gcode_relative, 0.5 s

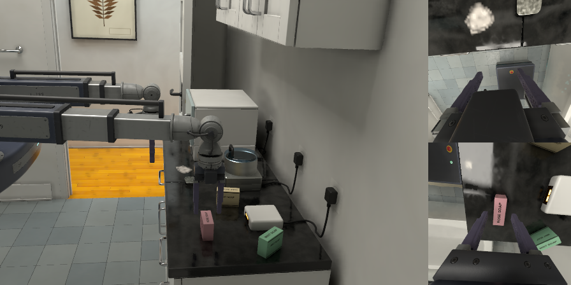R 680 -250 81, 0 0 -100, 100 0 0, 54. L 521 170 81, 0 0 -100, 0 -100 0, 80. Camera 542 -1219 635, 14 93 -34, 99 -14 4

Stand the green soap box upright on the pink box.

T1 G91 G1 X80.2 Y-47.4 Z0.0 A0.0 B0.1 C-25.0 S53.6
